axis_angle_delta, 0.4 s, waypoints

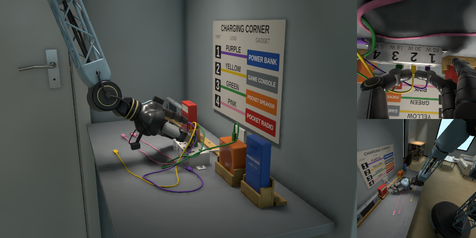R 680 532 59, 79 35 -50, -41 91 -2, 5, tips 0 -22 159, 30 94 176, 0 6 162, -30 95 176. Camera 773 -483 393, -11 96 -27, 99 11 -2

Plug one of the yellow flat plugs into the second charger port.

position: 0.0 0.0 0.0; rotation: -0.27 0.94 0.20 0.5; gripper: 0.6; thumb: 0.0 -0.1 0.0; index: 0.0 0.0 0.0; middle: 0.0 0.1 0.0; ring: 0.0 0.0 0.0
